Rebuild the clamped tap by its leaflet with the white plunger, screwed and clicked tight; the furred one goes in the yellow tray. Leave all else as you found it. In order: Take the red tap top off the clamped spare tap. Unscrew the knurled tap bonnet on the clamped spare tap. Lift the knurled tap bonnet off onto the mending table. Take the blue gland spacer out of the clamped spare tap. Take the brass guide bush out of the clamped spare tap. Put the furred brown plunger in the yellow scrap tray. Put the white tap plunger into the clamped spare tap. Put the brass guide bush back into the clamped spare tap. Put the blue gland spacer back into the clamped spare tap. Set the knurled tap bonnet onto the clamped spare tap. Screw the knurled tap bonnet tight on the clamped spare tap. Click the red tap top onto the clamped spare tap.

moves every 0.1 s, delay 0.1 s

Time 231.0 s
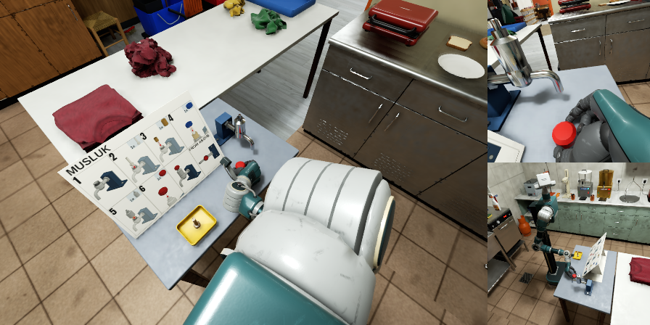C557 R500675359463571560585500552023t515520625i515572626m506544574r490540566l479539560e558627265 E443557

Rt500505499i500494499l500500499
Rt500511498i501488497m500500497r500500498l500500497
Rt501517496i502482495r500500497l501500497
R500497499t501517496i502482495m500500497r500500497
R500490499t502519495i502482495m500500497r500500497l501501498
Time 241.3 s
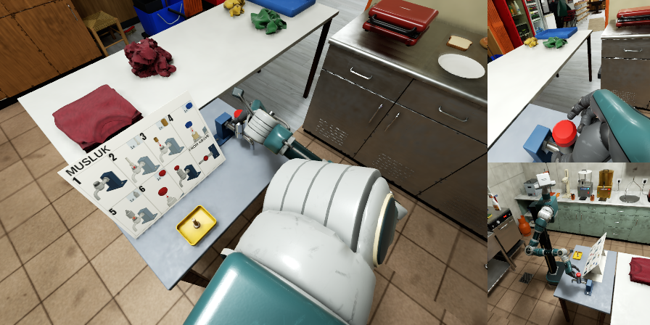C557 R499634386443571541559500581035t516512624i515581625m506543573r490540565l479539558e575613291 E443557

R523486485r500500501
R529482483501500501500e525484478
R535480488502500503500e527479475
R540479495503500504500e526477474
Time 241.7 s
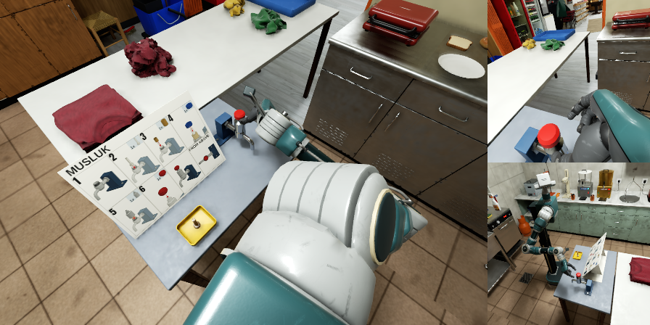C557 R508628381442570542559500581036t516512624i515581625m506544574r490540566l479539559e581609284 E443557

R540480501504500504500
R536482504504500504500
R529485504503500504500
R523488503502500504500e505494486
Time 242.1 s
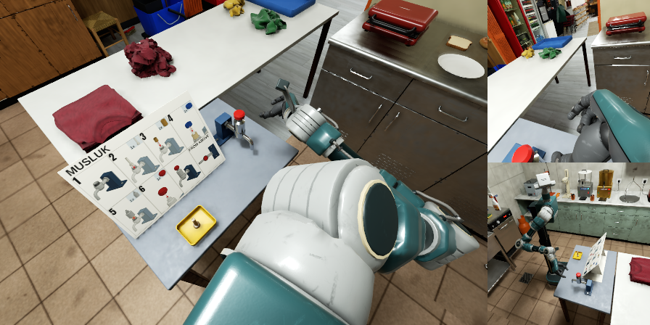C557 R526619382438564545559500581036t516512624i515581625m506544574r490540566l479539559e592598273 E443557

R515492502e500502490
R506496500501500501500
hold
hold
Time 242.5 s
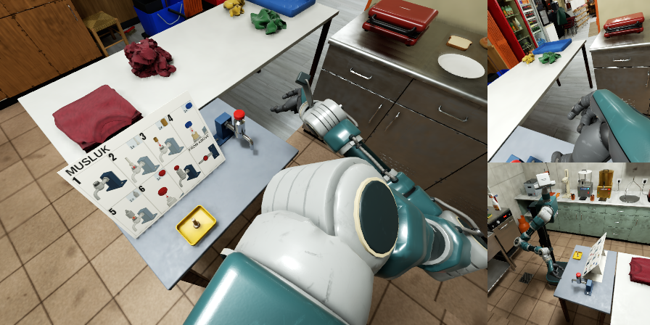C557 R532616382436561546558500581036t516512624i515581625m506544574r490540566l479539559e592599270 E443557

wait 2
R498500500
hold
R498500499
R498500499
hold
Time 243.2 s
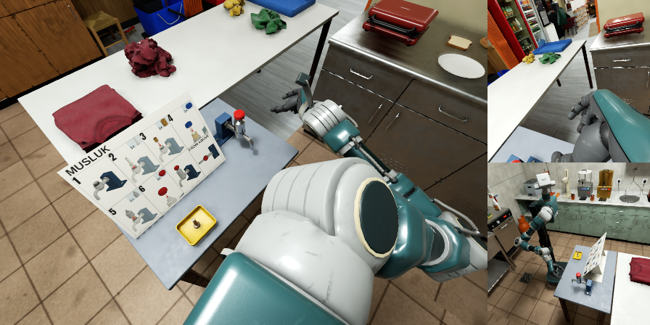C557 R531616382436561546559500581036t516512624i515581625m506544574r490540566l479539559e592599270 E443557

hold
hold
hold
hold
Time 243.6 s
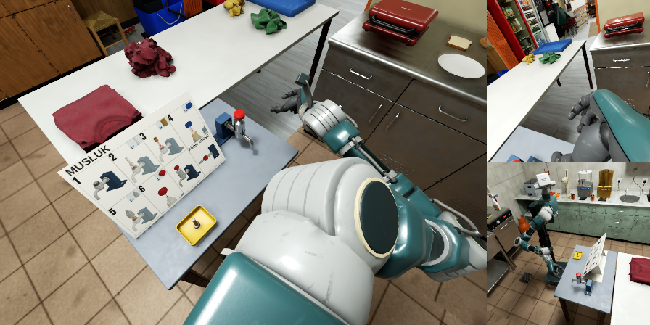C557 R531616382436561546559500581036t516512624i515581625m506544574r490540566l479539559e591599270 E443557

hold
hold
hold
hold
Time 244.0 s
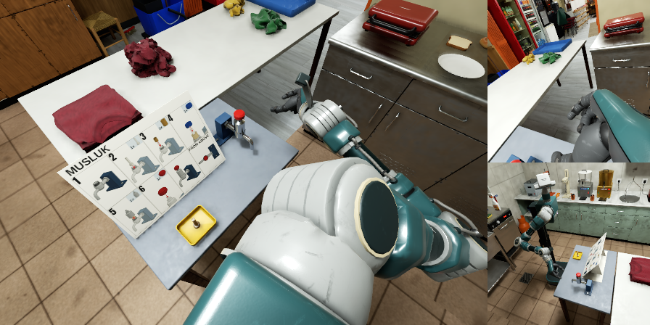C557 R531616382436561546559500581036t516512624i515581625m506544574r490540566l479539559e591599270 E443557

done
